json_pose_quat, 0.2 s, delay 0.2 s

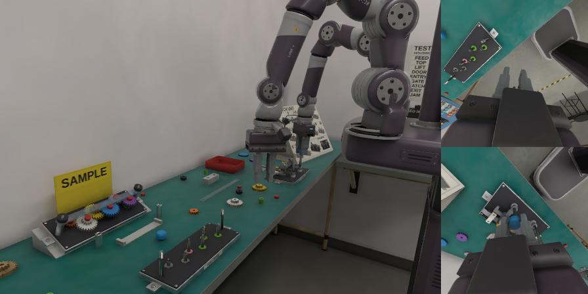R 372 -287 108, 0 0 -100, -80 60 0, 27. L 291 319 177, 0 0 -100, -77 -64 0, 23. Base. Camera -14 1056 450, 50 -83 -24, -85 -52 4
{"right": {"position": [0.372, -0.287, 0.108], "rotation": [0.001, 0.450, -0.893, -0.001], "gripper": 0.027}, "left": {"position": [0.291, 0.319, 0.177], "rotation": [0.000, 0.905, -0.425, -0.001], "gripper": 0.023}, "base": [0.000, 0.000, 0.000]}

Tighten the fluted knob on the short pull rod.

{"right": {"rotation": [0.001, 0.397, -0.918, -0.003], "gripper": 0.021}, "left": {"position": [0.292, 0.319, 0.177], "rotation": [0.000, 0.905, -0.425, 0.000]}}
